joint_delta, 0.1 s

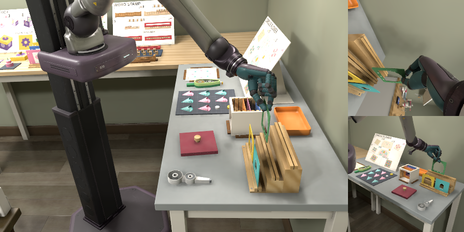R joints 2 57 26 95 40 -51 -95, 698 81 217, 48 -60 -64, 85 50 17, 0, tips 15 40 124, 17 52 125, 7 44 63, -10 41 57, -21 40 52. Torso joints 864. Base. Camera 981 -693 669, -54 67 -50, 81 59 -8

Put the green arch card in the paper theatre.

R446483523564549417513500t501512496i502488495m500501499r500502499l500501499 B500500500
